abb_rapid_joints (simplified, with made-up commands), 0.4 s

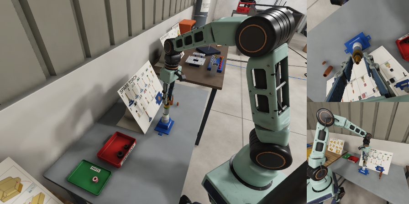R joints -36 20 -32 101 12 62 160, 491 85 213, 1 1 -100, -35 94 1, 32. Torso joints 302. Base. Camera -54 491 721, 68 -40 -62, -49 -87 3
MoveAbsJ [-36.0,19.9,-31.8,100.9,12.3,61.8,159.8], v10, fine, tool0;
g_MoveTo 32.1;
Set_torso [302.2];
Set_base [0.0,0.0,0.0];

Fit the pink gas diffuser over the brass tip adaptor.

MoveAbsJ [-36.4,17.1,-31.4,96.8,9.8,68.2,157.0], v150, fine, tool0;
Set_base [0.1,0.1,0.0];
